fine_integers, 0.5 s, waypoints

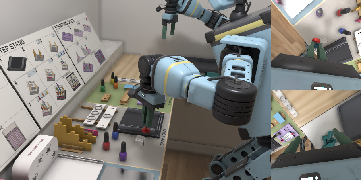R 527 -290 264, -1 0 -100, 0 -100 0, 110. L 288 454 121, 1 0 -100, 88 -48 1, 12. Base. Camera -77 1273 622, 42 -82 -39, -88 -47 5
52697,-28991,26429,-31409,7,97,11000,28772,45371,12056,27000,16005,196,1192,0,0,0

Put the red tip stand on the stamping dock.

52779,-29029,26375,-31405,8,109,11000,35329,32968,12838,20893,23368,-10,931,-24,18,2
